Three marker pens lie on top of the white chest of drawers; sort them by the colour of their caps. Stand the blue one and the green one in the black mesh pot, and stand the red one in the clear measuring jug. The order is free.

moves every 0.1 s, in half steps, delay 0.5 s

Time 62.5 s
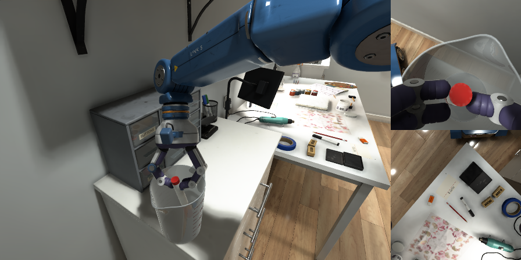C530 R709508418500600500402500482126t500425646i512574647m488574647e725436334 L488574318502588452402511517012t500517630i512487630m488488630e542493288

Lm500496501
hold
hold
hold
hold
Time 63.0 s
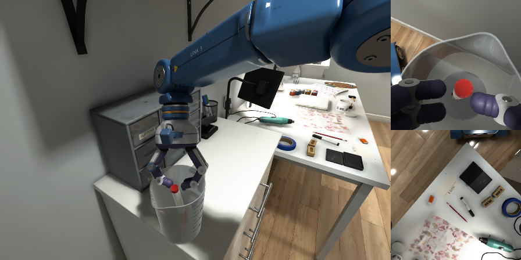C530 R709508418500600500402500482126t500425646i512574647m488574647e725436334 L488575319501588453402511518023t500522630i512482630m488483630e542493288

hold
hold
L509490481
L511490480
hold
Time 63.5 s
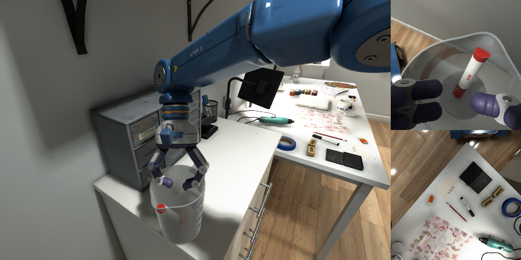C530 R709508418500600500402500482126t500425646i512574647m488574647e725436334 L488575319501588453402511518024t500522630i512480630m488480631e542493288

hold
L509488481
L509482481
L510472483
L513454484
L519438485t500505500i500495500m500495500
L529422492t500510501i500489500m500489500
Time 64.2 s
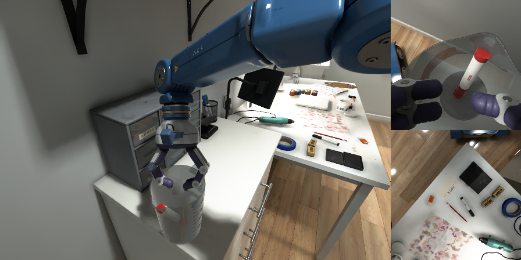C530 R709508418500600500402500482126t500425646i512574647m488574647e725436334 L488574318501588453402511518024t500522630i512480630m488480631e541494287

L540416499t500510501m500490500
L556418510
L567430519
L568450521
L563468520t500500499
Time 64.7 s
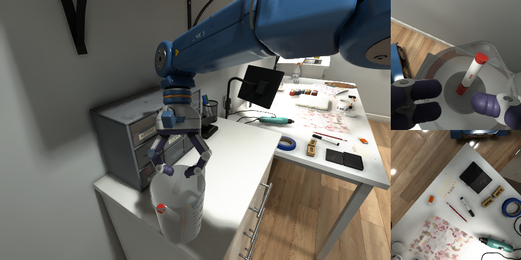C530 R709508418500600500402500482126t500425646i512574647m488574647e725436334 L491563320501588453402510518032t500525630i512477630m488476631e542492282

L547484508
L530494498
L514498488
hold
L503496481
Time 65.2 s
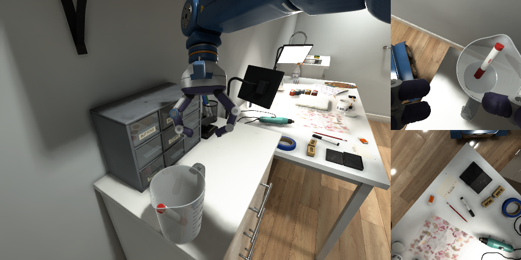C530 R709508418500600500402500482126t500425646i512574647m488574647e725436334 L505547330500588453402510518046t500532630i512469630m488470631e544483282

hold
hold
hold
hold
hold
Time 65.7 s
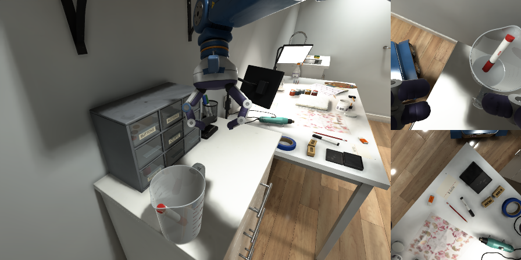C530 R709508418500600500402500482126t500425646i512574647m488574647e725436334 L509547332501588453402510518045t500532630i512469630m488470631e545481283

hold
hold
hold
hold
hold
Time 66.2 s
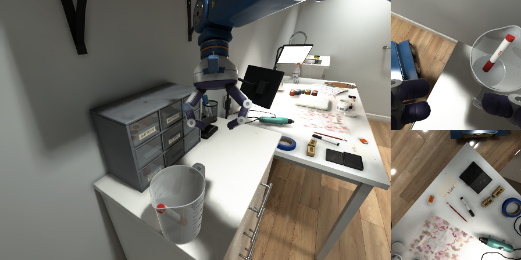C530 R709508418500600500402500482126t500425646i512574647m488574647e725436334 L509547332501588453402510518045t500532630i512469630m488470631e545481283

hold
hold
hold
hold
hold
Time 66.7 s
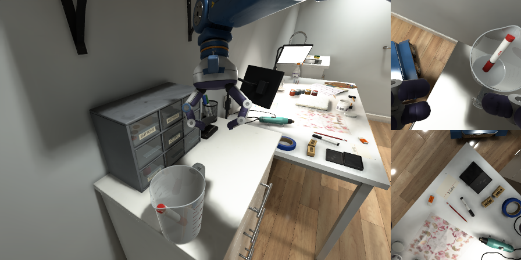C530 R709508418500600500402500482126t500425646i512574647m488574647e725436334 L509547332501588453402510518045t500532630i512469630m488470631e545481283

done
